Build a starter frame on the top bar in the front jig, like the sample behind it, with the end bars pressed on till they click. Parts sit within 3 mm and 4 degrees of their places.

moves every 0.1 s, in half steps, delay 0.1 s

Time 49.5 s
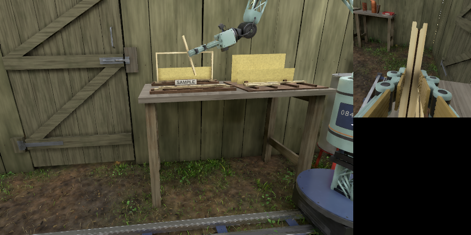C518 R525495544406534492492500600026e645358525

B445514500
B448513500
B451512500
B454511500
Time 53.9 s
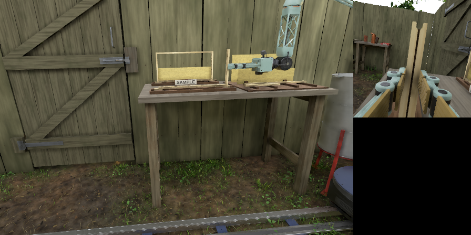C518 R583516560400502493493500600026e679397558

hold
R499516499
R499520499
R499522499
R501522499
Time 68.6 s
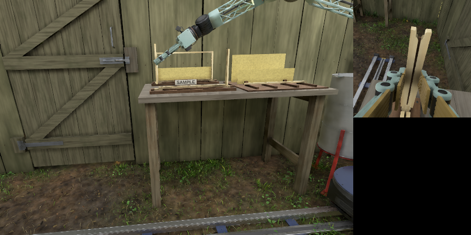C518 R471504552418557493492500600026e648420523

R501530501
R501522501
R504512501
R506508500
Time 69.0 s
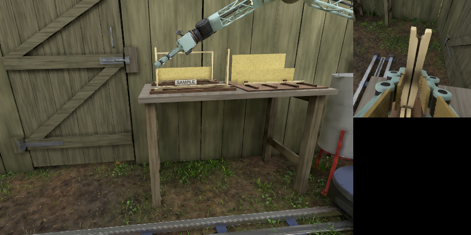C518 R472510552418557493492500600026e647422524

R506508500
R503512500
R500516500
R497516500
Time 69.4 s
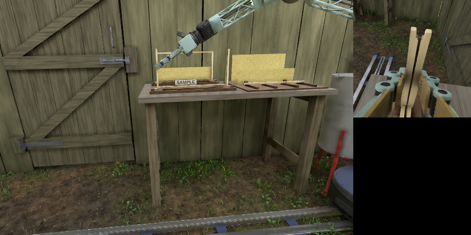C518 R473512552418557493492500600026e647422524

R497512500
R499510499
hold
R500508500
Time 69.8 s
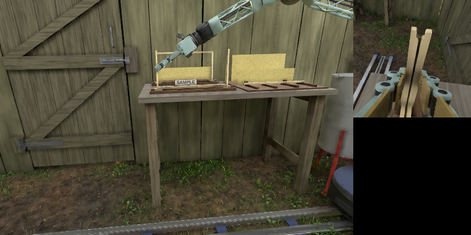C518 R472514552418557493492500600026e646424524

hold
hold
R500516500
R499524499
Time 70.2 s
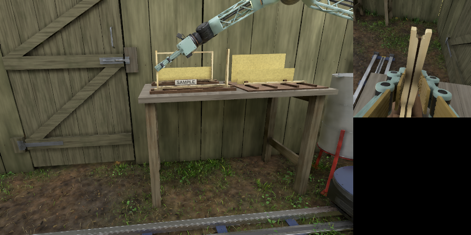C518 R472514552418557493492500600026e646424524

R499530499
R501534501
R501534501
R501532501
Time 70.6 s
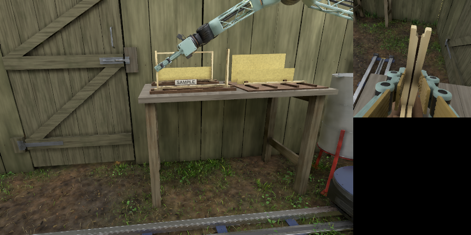C518 R472514551417555493492500600026e646424524

R501518501
R501504501
R501500501
hold
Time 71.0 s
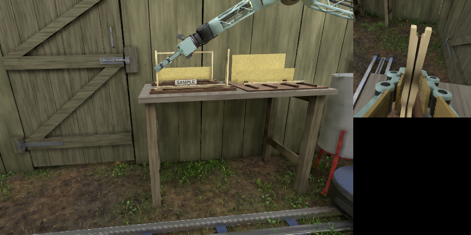C518 R472514552418556493492501600026e646424524

hold
R500500500501500499524
hold
R501502501501500501500
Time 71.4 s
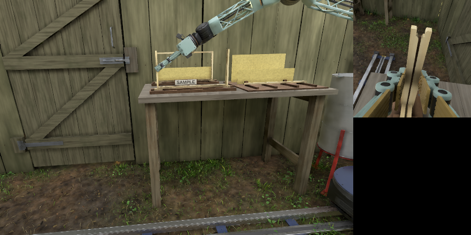C518 R472514552418557493492501600027e646424524

hold
hold
R499498499
hold
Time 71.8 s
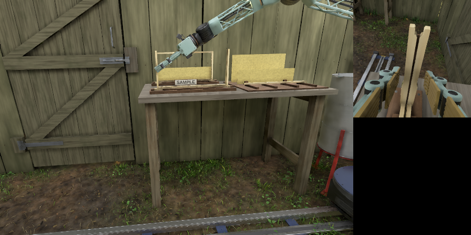C518 R472515552418557493492500600050e646424524

hold
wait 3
R501500499
hold
hold
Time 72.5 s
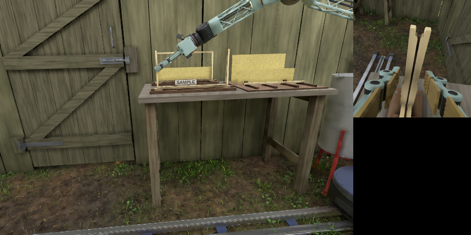C518 R472515552418557493492500600050e646424524

hold
R513488501
R531476502
R552460506
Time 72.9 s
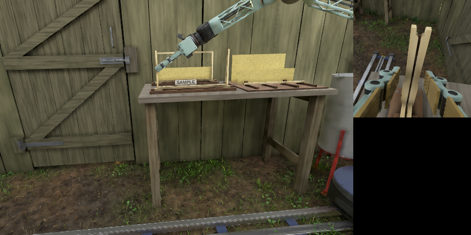C518 R474513552418557493492500600050e647422524

R568456507
R584452511500500497500
R595450513
R602454517498498493500
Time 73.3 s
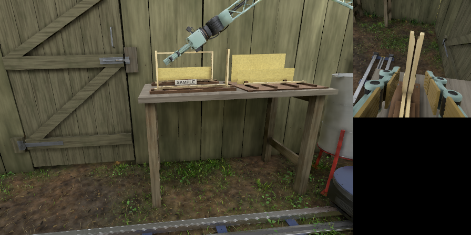C518 R488504553417556494493499600050e656405524

R604458519498498490500
R605460520500498489500
R607462522
R605464523500498492500
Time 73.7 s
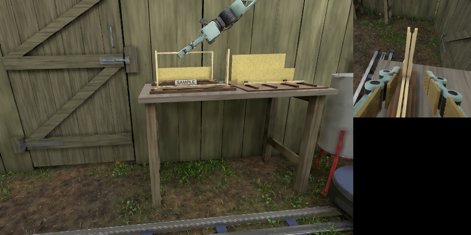C518 R509494558419558495493499600050e670386525

R605464523498498490500
R604464522500498489500
R605466523500498489500
R607470524500498489500
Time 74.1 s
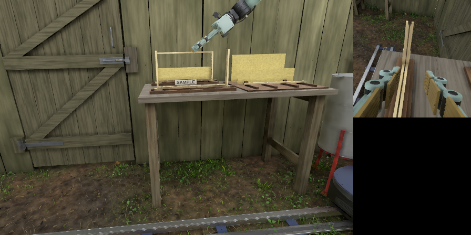C518 R531486562421561495493499600050e685371526

R607474524
R607476524500498492500
R608482526498498490500
R611486526500498489500
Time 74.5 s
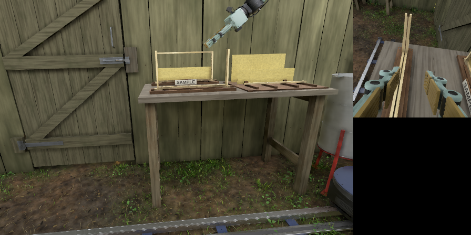C518 R553480568423564495493499600050e700359526

R611490526500498489500
R609494524
R610500527498498490500
R611506526498498490500
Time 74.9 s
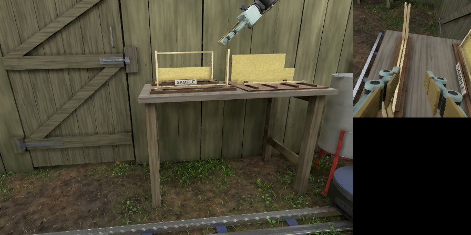C518 R576478573426567495492499600050e715350526

R610510527500498489500
R610516527
R608518526500500492500
R609524524498500490500
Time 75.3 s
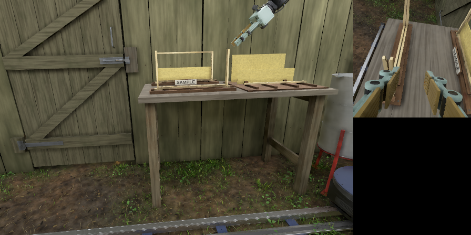C518 R598480578428569495492499600050e727344527

R608526523500498489500
R607532527500498489500
R607534527
R605538529500500492500
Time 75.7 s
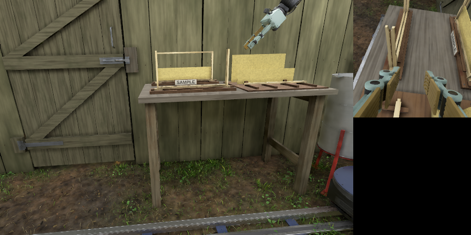C518 R621485583431572495492499600050e737340528

R603542529500500489500
R594544529
R586546529500498492500
R569546527500498492500
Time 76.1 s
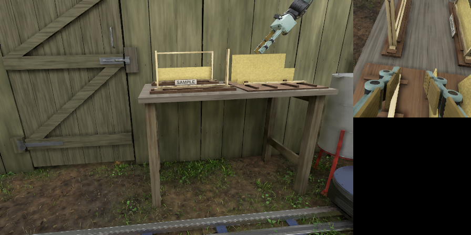C518 R641493589433575495492500600050e744340533

R551546521
R530542518
R517534514
R509518508
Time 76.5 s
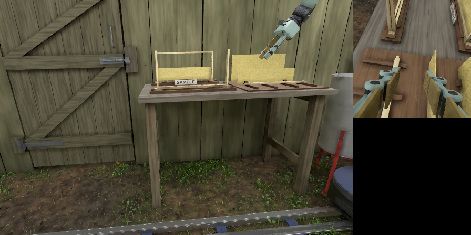C518 R650501593435576494491500600050e746342540

hold
hold
hold
R503508514500502500494
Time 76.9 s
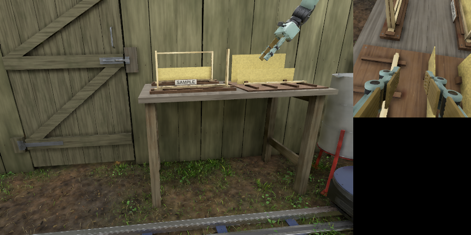C518 R651503594436577495491500600050e745343542

R506516531
R511528552500500500500
R513538562
R514554566
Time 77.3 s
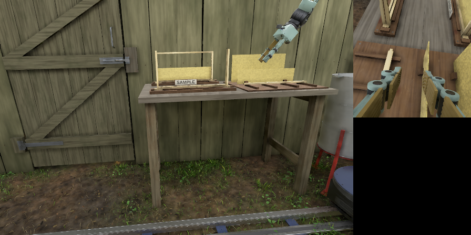C518 R653507602436577495492500600044e744345546

R513568556
R509578537
R505584515
R500578503
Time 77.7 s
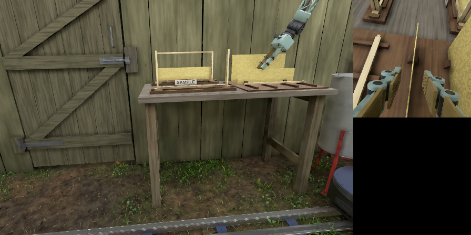C518 R655522611436576494491501600044e741355561

R500566500
R501548499
R501532499
R501516499
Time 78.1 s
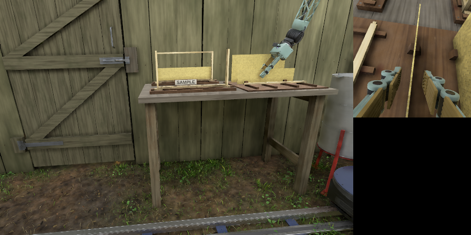C518 R655534612436576494492500600044e736363570

R500506500
hold
hold
R499500499500500500460
R500500500500500500460
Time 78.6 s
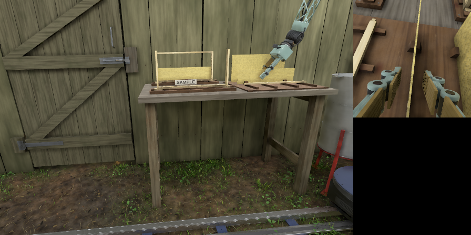C518 R655536611436577495492500600044e735364571

R500500500500500500460
R500498500500500500463
hold
R500500500
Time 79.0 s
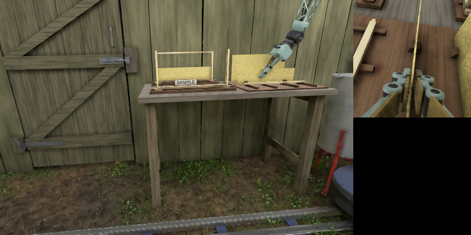C518 R655535611436577495492500600002e735364571

hold
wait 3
R500482500
R499462499
R493438496
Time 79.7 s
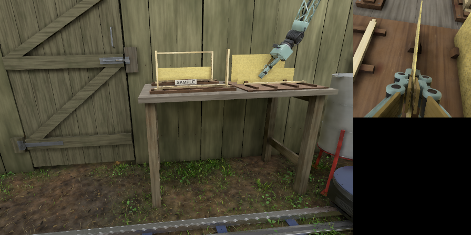C518 R655535612436576495492500600001e736364571

R477428492
R450426480
R424434469
R409444463501500499500
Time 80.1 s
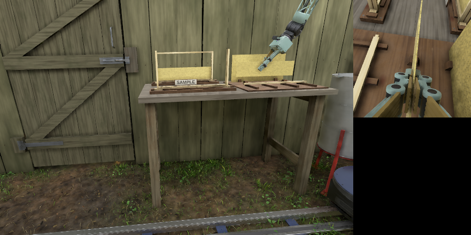C518 R650520610436577495492500600001e738356560

R406446463500500500500
R404452461
R404456461500500503500
R403456460500500503500
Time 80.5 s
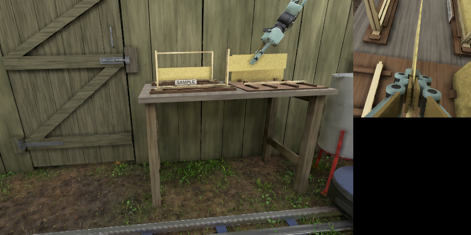C518 R631510602438578495492500600001e731352549

R401456461
R403458460
R401458458501500501500
R400460460
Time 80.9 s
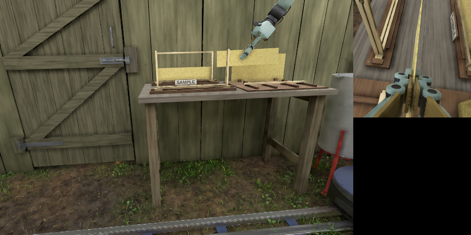C518 R610500594438579495492500600001e723351540

R400460460
R400460460499500501500
R403460460
R401460461
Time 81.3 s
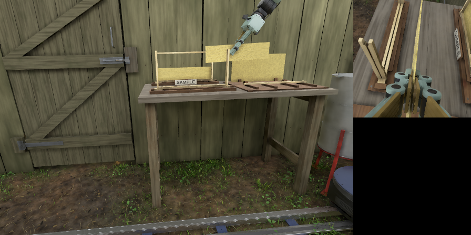C518 R589492585440580495492500600001e715352533

R401460458
R400460460500500503500
R400460460
R400460460
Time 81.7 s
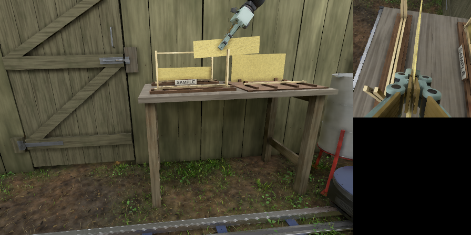C518 R569484577440580495492500600001e706356529

R399462459
R401462458500500503500
R400460460
R400460460
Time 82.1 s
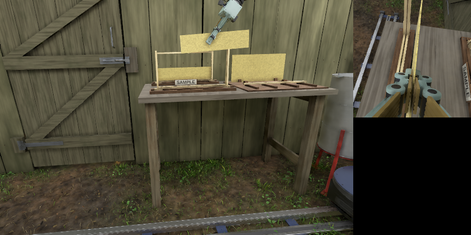C518 R548476569441581495492500600001e695362525

R400462460
R403466460502500504500
R409472463
R421486466
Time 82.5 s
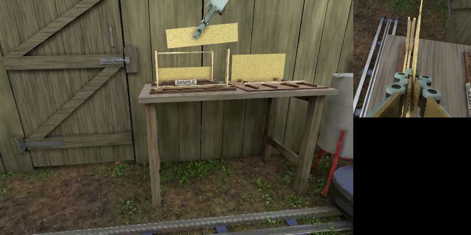C518 R527468561442582495492500600001e683371521

R437502473499500504500
R460516484
R480524495
R496518499
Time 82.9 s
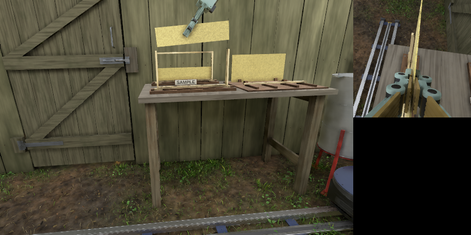C518 R514467555442582496492500600001e673380519

R500508500
hold
hold
R501512501
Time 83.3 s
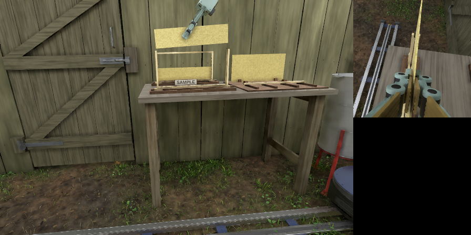C518 R513470555441580495492500600001e673381520

R503522500503500500500
R503528500
R501522499
R500522500
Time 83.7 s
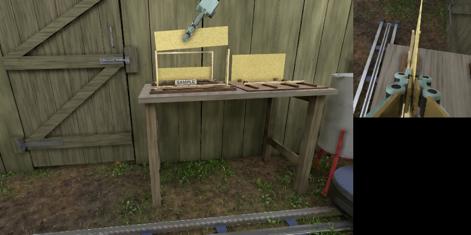C518 R513473555441580496492499600001e673381519

R497522500
R497520500
R496516499
R497512500
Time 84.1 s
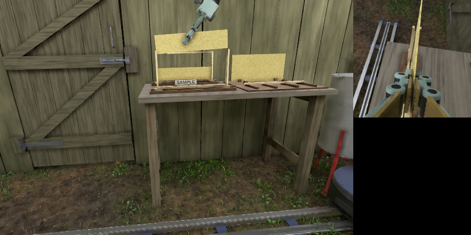C518 R513478555441581496492499600001e671382520

R497510500500500503500
R501510501
R503512500499500504500
R506512500499500504500
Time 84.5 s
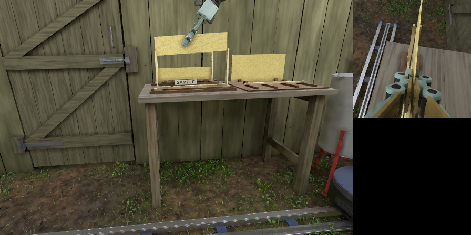C518 R513480555440580496492499600001e671382520

R506514500499500504500
R504514501500500503500
R504514501500500503500
hold
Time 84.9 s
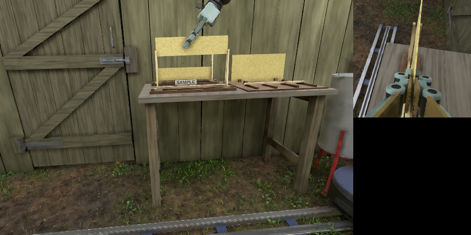C518 R514483555437578496492499600001e673381520

hold
hold
hold
R501522499
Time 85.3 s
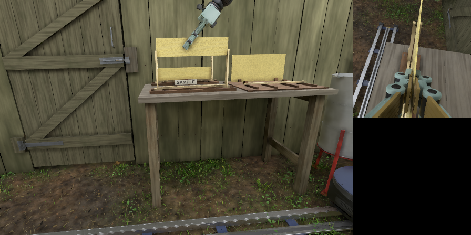C518 R514484555436577496492499600001e673380520

R503544500
R500572500
R500584500
R500598500
